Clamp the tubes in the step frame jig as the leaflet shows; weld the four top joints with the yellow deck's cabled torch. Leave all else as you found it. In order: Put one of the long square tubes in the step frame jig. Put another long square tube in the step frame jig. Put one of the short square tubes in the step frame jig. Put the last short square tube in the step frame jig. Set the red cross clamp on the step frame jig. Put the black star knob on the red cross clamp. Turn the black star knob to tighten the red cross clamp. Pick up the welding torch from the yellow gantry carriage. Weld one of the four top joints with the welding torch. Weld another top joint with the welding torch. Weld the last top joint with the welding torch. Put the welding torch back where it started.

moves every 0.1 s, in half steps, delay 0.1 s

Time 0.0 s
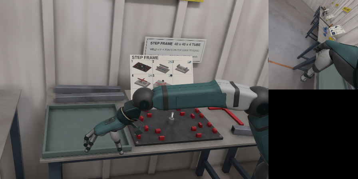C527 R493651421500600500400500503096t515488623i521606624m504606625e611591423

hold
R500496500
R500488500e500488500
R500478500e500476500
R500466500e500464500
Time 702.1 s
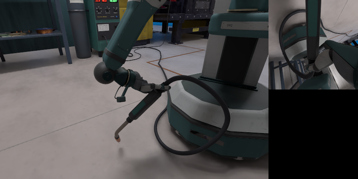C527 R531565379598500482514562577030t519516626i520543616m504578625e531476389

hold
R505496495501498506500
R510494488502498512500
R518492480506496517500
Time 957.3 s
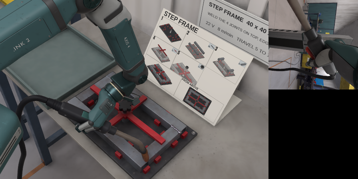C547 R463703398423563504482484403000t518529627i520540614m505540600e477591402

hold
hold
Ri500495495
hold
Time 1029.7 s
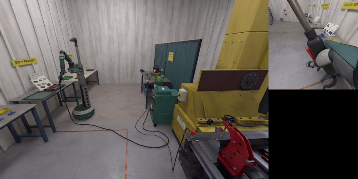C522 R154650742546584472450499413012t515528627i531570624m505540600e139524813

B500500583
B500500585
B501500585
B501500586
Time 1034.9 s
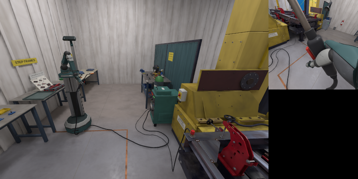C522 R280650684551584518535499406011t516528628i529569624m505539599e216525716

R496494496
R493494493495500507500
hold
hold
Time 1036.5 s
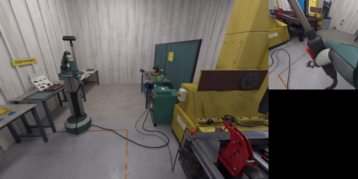C522 R278649682552584517532499405011t516528628i529569624m505539599e217524714

R419488420494522508500e456492470
R412484413493524507500e450492469
R408484411494526508500
R406484410494526508500
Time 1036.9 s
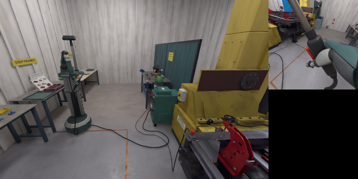C522 R264648667555583508517498402011t516528628i529569624m505539599e210522708

R405484411494526508500
R402486414494526508500
R399484416494528508500
R396486422495528510500
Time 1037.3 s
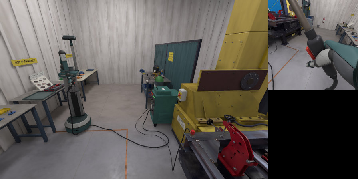C522 R248646652556583497500496400011t516528628i529569624m505539599e201521702

R394486426497528508500e441496483
R390486430495528510500e440498487
R387486436495526510500
R384486441498526510500
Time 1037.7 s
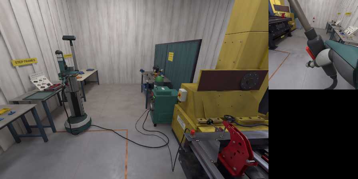C522 R230644639555582486482495402011t516528628i529569624m505539599e192520698

R381488447498528510500
R379488451498528510500
R377488455498528510500
R379490456498526510500
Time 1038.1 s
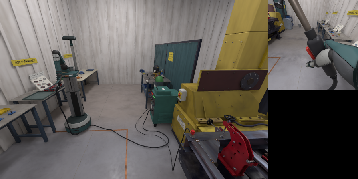C522 R210643629553581476465495407011t516528628i529569624m505539599e182520695

R383490461498526510500
R400490467500522511500
R420488475501516510500
R450490486501510510500
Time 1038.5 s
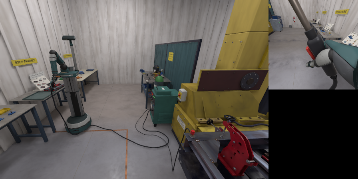C522 R192642622549581468452494412011t516528628i529569624m505539599e175520694

hold
hold
R490492504504502513500
R487494501505502512500
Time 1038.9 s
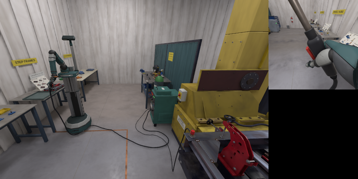C522 R190642622549581467451494413011t516528628i529569624m505539599e174520694

R487494498507502510500
R487494498507502510500
hold
hold
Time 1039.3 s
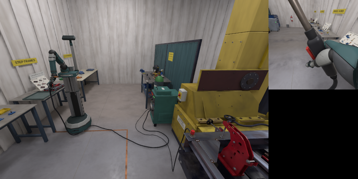C522 R190642621548581468451495413011t516528628i529569624m505539599e174519694

hold
R493492504504502510500
hold
B503500502
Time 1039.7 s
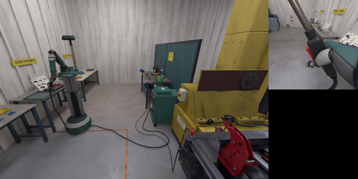C522 R190642621548581468451495413011t516528628i529569624m505539599e174519694

B507500506
B512500510
B516500513
B521500517
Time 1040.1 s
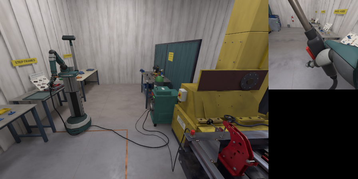C522 R195641618549581469453495412011t516528628i529569624m505539599e177519690

B526501521
R486496497 B530501525
B534501527
R487490504504500510500 B538501529
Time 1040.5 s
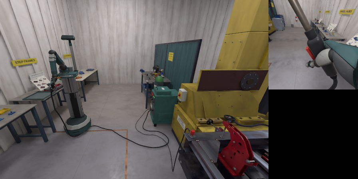C522 R210642607551582473460495409011t516528628i529569624m505539599e185519679

R484492501 B542501533
B547502537
B551502540
B554502541
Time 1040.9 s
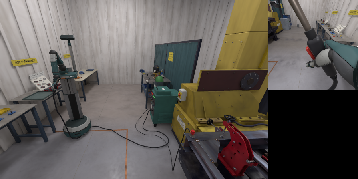C522 R230642596553582479469496405011t516528628i529569624m505539599e199519663

B556502543
B559503547
B562503550
B565503551
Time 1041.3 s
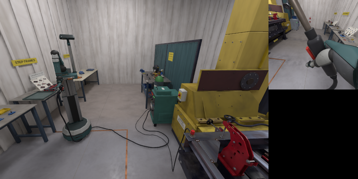C522 R259642583556582486482495402011t516528628i529569624m505539599e219519646

B568503552
B571504555
B573504557
B574504557
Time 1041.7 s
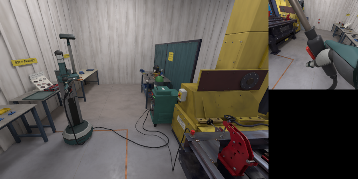C522 R295642573557582495498495400011t516528628i529569624m505539599e246519628

B575504558
B576505560
B578505561
R483490499498502510500 B578505560
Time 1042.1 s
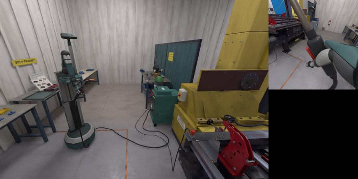C522 R343642568557582507518496402012t516528628i529569624m505539599e279519614

B578505560
B578505561
B579505559
B578505560
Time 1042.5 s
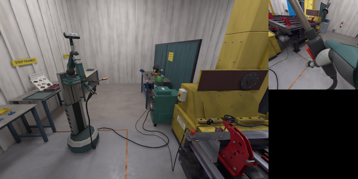C522 R380642571555582516533496406011t516528628i529569624m505539599e314519606

B577505560
B576505559
B575504557
B574504556
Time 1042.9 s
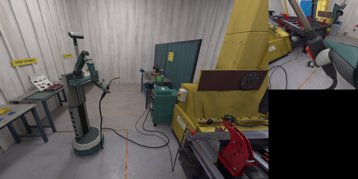C522 R421642582551582525549496413012t516528628i529569624m505539599e350519604

B572504556
B569504554
B567504551
B565503549
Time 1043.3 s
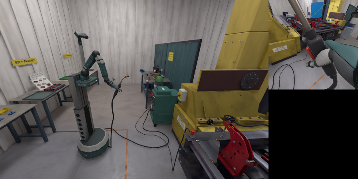C522 R456642598546582534563496422012t516528628i529569624m505539599e382519609

B563503547
B560503545
B557503544
B553502539
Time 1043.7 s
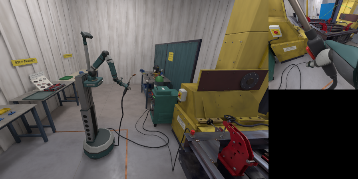C522 R484642616541582540573496432012t516528628i529569624m505539599e409519616

B549502536
B545502533
B542502531
B538501527
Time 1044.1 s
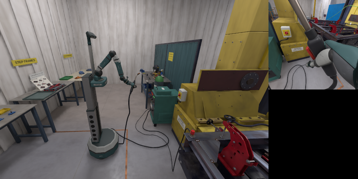C522 R503642633537582544580496440012t516528628i529569624m505539599e429519625

B534501523
R495492480 B529501520
B525501517
R495490480 B521500513
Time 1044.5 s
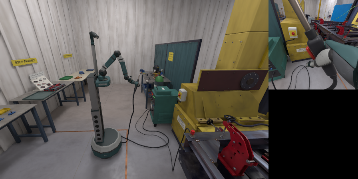C522 R515642645533582546584496446012t516528628i529569624m505540599e442519632

B517500510
B512500508
B507500506
hold
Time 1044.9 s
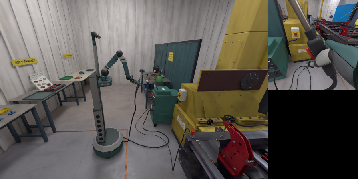C522 R520642649532582547585496448012t516528628i529569624m505540599e447519634

B503500502
B506500500
R501492480 B512500498
B517500495
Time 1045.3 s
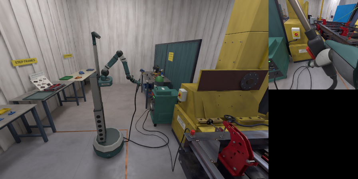C522 R522642650532582547585496448012t516528628i529569624m505539599e449519635

B522500492
B526500489
B531500488
B536499486
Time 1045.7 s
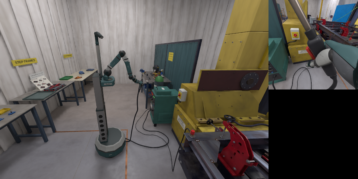C522 R533642649533582547584496446012t516528628i529569624m505539599e460519636

B540499485
B544499485
B548499485
R498492480489502502500 B552499483
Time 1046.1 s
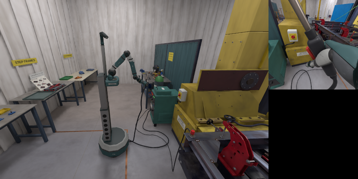C522 R554642646535582545582496443012t516528628i529569624m505539599e478519636

B556499483
B559499482
B562498480
R502494482 B566498480
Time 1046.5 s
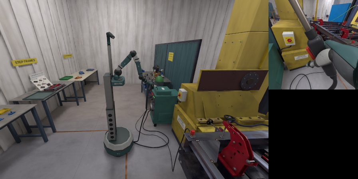C522 R580643640538582543578497438012t517528628i529569624m505540600e502519635

B568498481
B570498482
R497490476490502504500 B572498480
B574498480
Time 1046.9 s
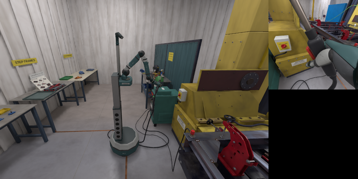C522 R609642633541582541575496434012t517528628i529569624m505540600e531519632

B577498480
B577498480
B577498479
B578498479
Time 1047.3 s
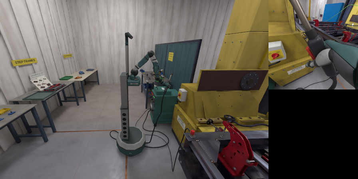C522 R641642624543582538570496429012t517528628i529569624m505540600e563519627

B578498479
R494492481 B579498479
R491492481490502504500 B578498479
B577498479
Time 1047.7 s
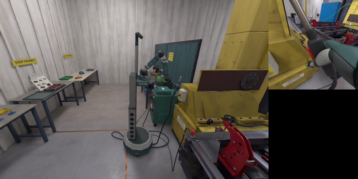C522 R673642612545582535566496425012t517528628i529569624m505540600e595519621

B576498479
R495492480 B575498480
B574499480
B572499481
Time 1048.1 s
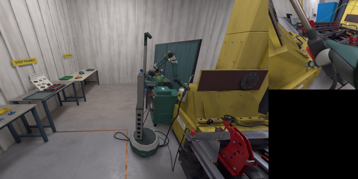C522 R703642599548581532561495421012t517528628i529569624m505540600e625520612

B570499480
B567498480
B564499481
B561499484
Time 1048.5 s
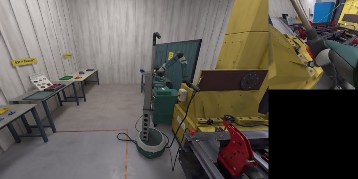C522 R725642587550581530557495418012t517528628i529569624m505540600e652520603

R487488482 B559499484
B555499484
B551499486
B547499487
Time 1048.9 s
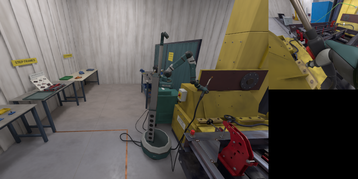C522 R745642575551581528553495415012t517528628i529569624m505540600e673519595

B543499488
B539499490
B535499491
B531500493
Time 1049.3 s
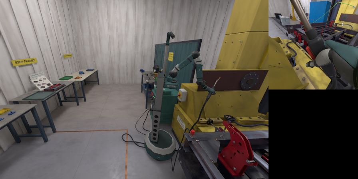C522 R760642566552581526550495413012t517528628i529569624m505539600e688519587

B526500494
R488490484 B521500494
B516500494
B511500496
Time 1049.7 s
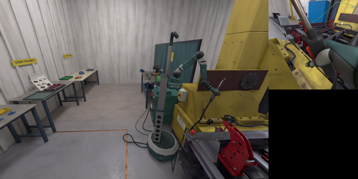C522 R768642561553581525548496413012t518528628i529569624m505539600e697519584

B506500497
hold
R489488485488500508500
Ri501499501
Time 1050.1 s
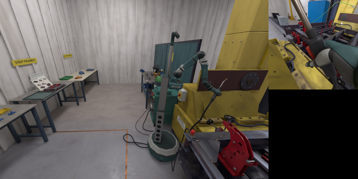C522 R769642560553581525548496412012t518528628i529569624m505539599e698519583

hold
hold
hold
hold
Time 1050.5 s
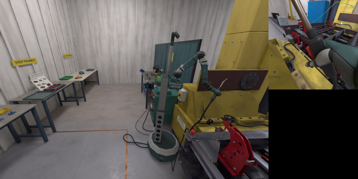C522 R768642560553581525548495412011t518528628i530569625m505539599e698519583

R516486494494500505500
R539484486497500508500
R555482474497502511500
R561480463498502513500
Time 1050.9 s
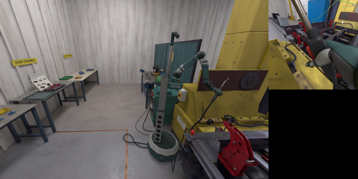C522 R778641559553580528547499412012t518527628i530569625m505539599e701520583

R566476459498502513500e503514494
R566472456497502514500
R566468456497502514500i499501499
R567464455495502513500i498503499
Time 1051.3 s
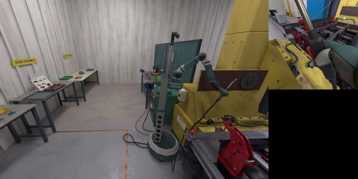C522 R791640556551580531546506411014t516525628i530569625m505539601e705524582

R559466454494502514500
R549462455492500512500i499502499e502516490
R531458460490498512500i500499499
R517454468i501497500
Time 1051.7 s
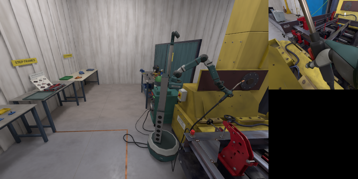C522 R800642553550580534543511410016t515525628i528571623m505540604e708529581

hold
R497488500491500505500
R497490500e500500500
R498484489491498511500
